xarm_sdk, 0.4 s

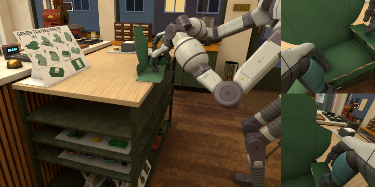R 771 -127 959, 28 18 -94, 80 -59 12, 34, tips 23 32 153, 30 86 155, 6 86 155. L 697 57 889, -18 -25 -95, -98 -1 19, 50, tips 22 -19 153, 30 -89 155, 7 -89 152. Base. Camera 469 1294 1240, 26 -88 -39, -96 -29 1
right.set_servo_cartesian([771.2, -127.2, 959.1, 172.8, -18.2, 55.6])
right.set_gripper_position(242)
right.move_thumb(22.6, 32.1, 153.1)
right.move_index(29.8, 86.5, 154.7)
right.move_middle(5.9, 86.5, 154.7)
left.set_servo_cartesian([697.1, 57.4, 889.4, 168.6, -14.2, -86.4])
left.set_gripper_position(357)
left.move_thumb(21.7, -18.8, 153.2)
left.move_index(29.6, -89.0, 154.8)
left.move_middle(6.9, -89.3, 152.2)
base.move(0.0, 0.0, 0.0)

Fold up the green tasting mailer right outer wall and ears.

right.set_servo_cartesian([769.2, -132.6, 956.8, 174.9, -26.2, 42.1])
right.set_gripper_position(390)
right.move_thumb(17.7, 15.4, 153.4)
right.move_index(29.8, 91.9, 154.7)
right.move_middle(5.9, 92.0, 154.8)
left.set_servo_cartesian([697.2, 58.3, 881.6, 167.3, -14.3, -85.9])
left.set_gripper_position(359)
left.move_thumb(21.3, -21.1, 153.1)
left.move_index(29.6, -88.9, 154.8)
left.move_middle(6.1, -93.8, 154.8)
base.move(-0.2, 0.1, 0.0)
